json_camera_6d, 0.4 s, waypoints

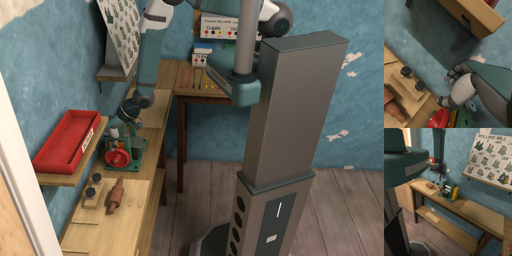R -313 69 1166, -21 85 48, -97 -12 -22, 46, tips 15 16 124, 24 77 125, 7 77 125. Base. Camera 890, 2 -81 -58
{"arm": {"position": [-0.313, 0.069, 1.166], "rotation": [0.131, 0.517, -0.846, -0.968, -0.117, -0.221], "gripper": 0.046, "thumb": [0.015, 0.016, 0.124], "index": [0.024, 0.077, 0.125], "middle": [0.007, 0.077, 0.125]}, "base": [0.000, 0.000, 0.000]}

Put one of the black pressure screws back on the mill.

{"arm": {"position": [-0.326, 0.128, 1.159], "rotation": [0.350, 0.637, -0.687, -0.898, 0.019, -0.440], "gripper": 0.046, "thumb": [0.015, 0.016, 0.124], "index": [0.024, 0.077, 0.125], "middle": [0.007, 0.078, 0.125]}, "base": [0.000, 0.000, 0.000]}
